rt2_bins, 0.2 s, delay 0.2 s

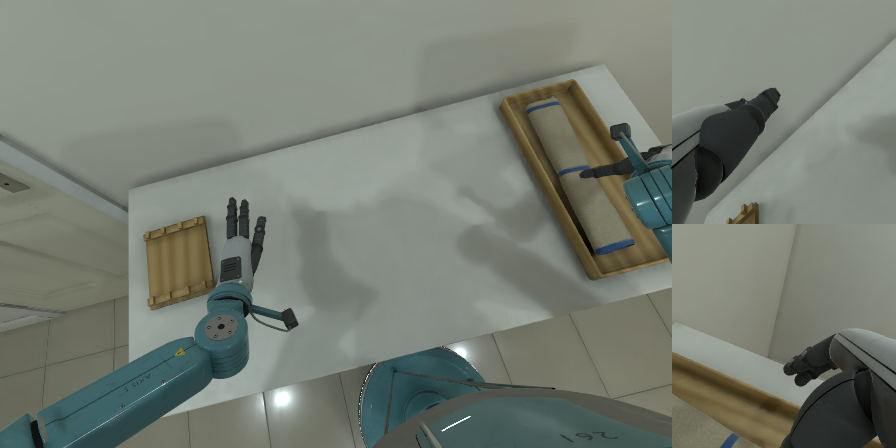R 440 -374 985, 48 -5 -88, 1 -100 6, 96, tips 15 -12 123, 21 106 124, 4 106 126. L 458 304 938, 34 1 -94, -94 0 -34, 30, tips 55 -104 74, 27 -144 97, 4 -154 102. Base. Camera 240 126 1542, 37 2 -93, -22 -97 -10

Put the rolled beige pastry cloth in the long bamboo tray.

1 128 128 128 128 128 128 0 128 128 128 128 128 128 128 128 128 128 128 128 128 128 128 175 128 128 128 128 128 128 128 128 128 128 128 128
